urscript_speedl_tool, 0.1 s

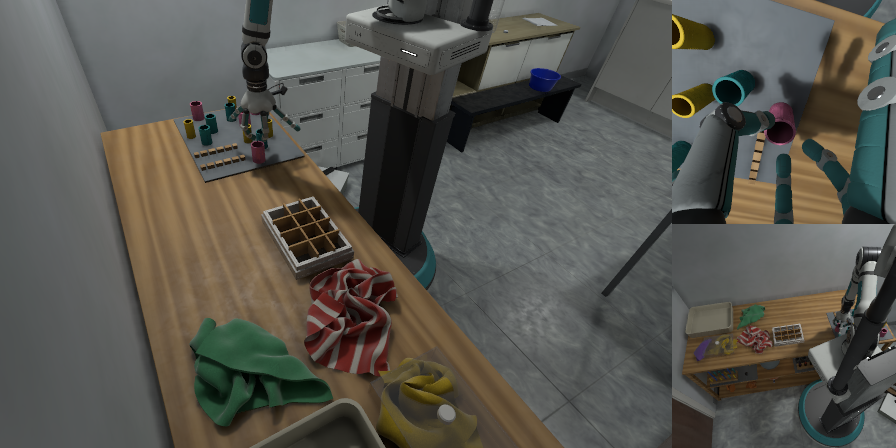R -212 659 1128, 0 100 -1, -19 -1 -98, 43, tips 0 -29 146, 113 -37 129, 17 24 146, -18 24 146, -113 -36 129. Base. Camera 769, 3 68 73, 100 -5 0

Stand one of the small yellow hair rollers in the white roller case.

speedl(in_tool([-0.204, -0.193, 0.002, 0.01, 0.02, 0.47]), a=5)
rq_move(186)
set_thumb([0.000, 0.000, 0.000])
set_index([0.000, 0.000, 0.000])
set_middle([0.000, 0.000, 0.000])
set_ring([0.000, 0.000, 0.000])
set_little([0.000, 0.000, 0.000])
set_base([0.000, 0.000, 0.00])
